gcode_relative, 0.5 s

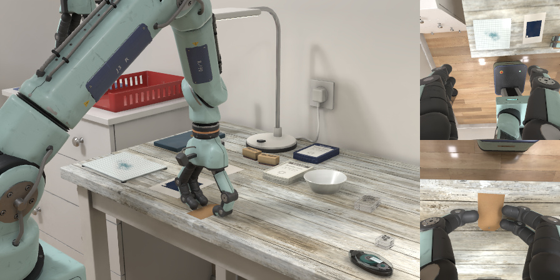R 585 -129 3, 0 1 -100, 4 100 1, 41, tips 0 -33 159, 15 31 160, -15 31 161. L 551 279 312, 0 0 -100, 0 -100 0, 152, tips 0 92 177, 15 -91 178, -15 -91 178. Camera -270 -1012 538, 67 68 -29, 71 -71 -3

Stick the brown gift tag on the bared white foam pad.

T1 G91 G1 X0.1 Y-0.1 Z5.4 A0.0 B0.0 C0.0 S38.9
T2 G91 G1 X0.0 Y-0.1 Z0.0
